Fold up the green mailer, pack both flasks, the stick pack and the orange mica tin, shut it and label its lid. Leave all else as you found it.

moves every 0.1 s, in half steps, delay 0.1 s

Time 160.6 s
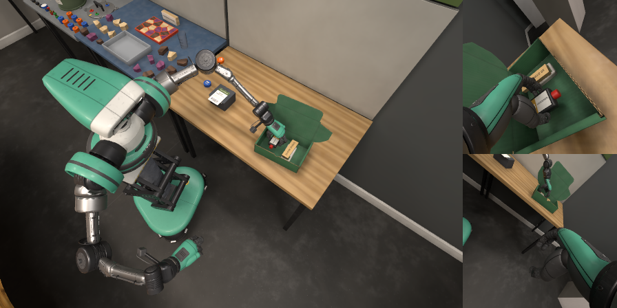C561 R455743281509599511564486576047t515516625i523578625m506578625r490540566l479539560e364732274 L550769420505600507415500553045t515484625i524424625m506424625r490457555l478458551e465683473

L498536501
hold
L499510503
hold
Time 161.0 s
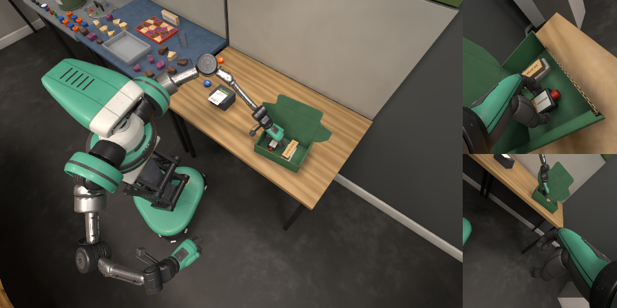C561 R454743281509599511564486576047t515516625i523578625m506578625r490540566l479539560e364732274 L550772420505600507415501553045t515485625i524425625m506425625r490457555l478458551e466685472

hold
L502500499500500500500
hold
Lt500484497m500506499
L501502502
hold
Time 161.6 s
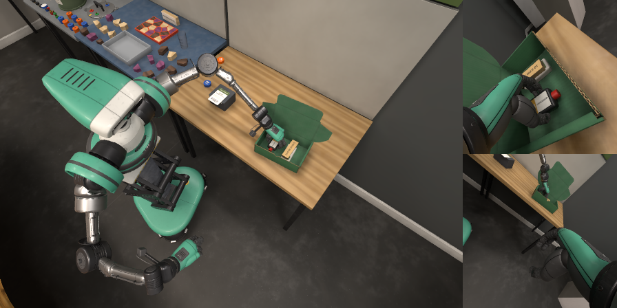C561 R454743281509599511564486576047t515516625i523578625m506578625r490540566l479539560e364732274 L550772420506600507415501553045t515485624i524425625m506424625r490457555l478458551e466684472

L500500500
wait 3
Lt501487498i500506499m500505499
L499504503t500495500i500502500m500502500
L497508505501500502500t500501500i500499500m500499500
L497510503t500501500i500499500
Lt500502500i500498500m500498500
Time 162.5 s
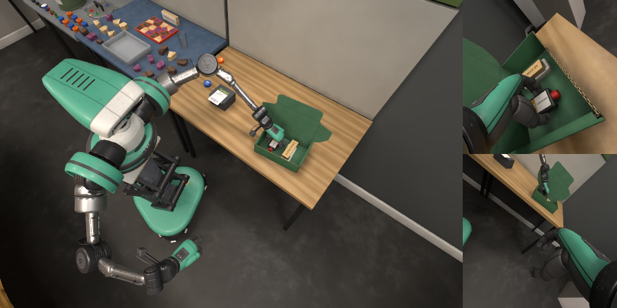C561 R454743281509599511564486576047t515516625i523578625m506578625r490540566l479539560e364732274 L550772420505600507415501553048t514486624i524423625m506423625r490457555l478458551e466685472

L499506503t500502500i500497500m500498500
Lt500505500i500493500m500495500r500500501l500500501
L499506503t500508500i500487500m500490500r500502504l500502504
Li499486500r500503505l500501503
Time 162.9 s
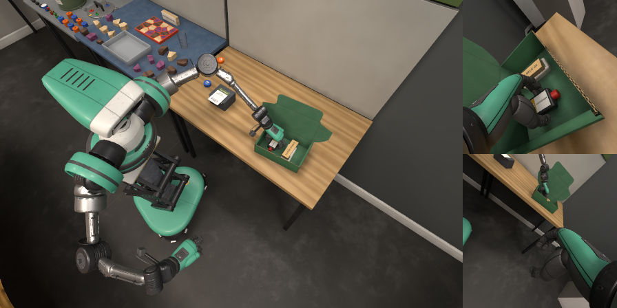C561 R454743281509599511564486576047t515516625i523578625m506578625r490540566l479539560e364732274 L550772420505600507415501553055t514490624i524421625m506419625r490457556l478458551e466685472

Li500486500r500502506l501502505
Lt501501500i500489500l500500503
Ll500500503
Lr500500502l500500502
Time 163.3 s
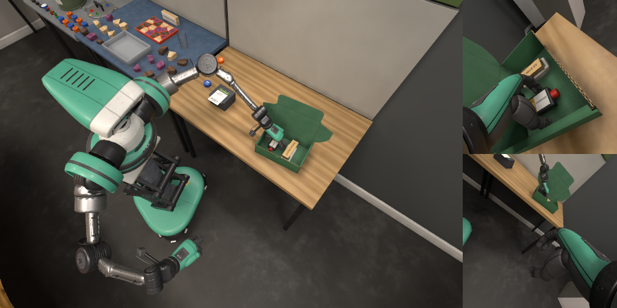C561 R454743281509599511564486576047t515516625i523578625m506578625r490540566l479539560e364732274 L549772420505600507415501553070t515495624i523408625m506412625r490460563l478460557e466685472

Li500498499r500500502
L500502500i500500499r500500502
L500498500i500501500r500500502l501500501
L500492500i500503500
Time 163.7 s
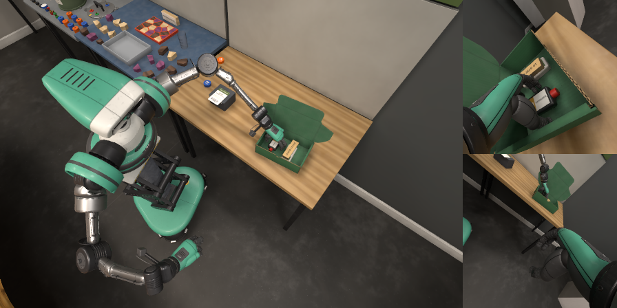C561 R454743281509599511564486576047t515516625i523578625m506578625r490540566l479539560e364732274 L550773420505600507415501553071t515495624i523406625m506412625r490460565l478460558e466685472

L500468500i501504501
L500440500i500504500l500501501
L502410499
L498396501i500502500
